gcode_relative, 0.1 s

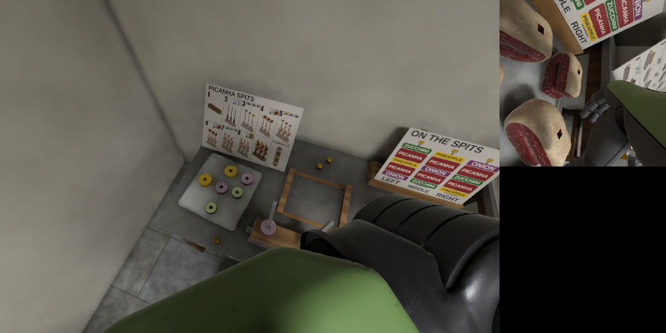R -73 -657 126, -62 -19 -76, 29 -96 0, 70, tips 15 5 125, 21 89 126, 4 90 125, -12 90 122. Base. Camera 111 -27 893, 46 -20 -87, -40 -92 0

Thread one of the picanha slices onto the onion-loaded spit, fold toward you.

G91 G1 X1.4 Y-1.8 Z-7.3 A0.0 B0.0 C-1.0 S70.2
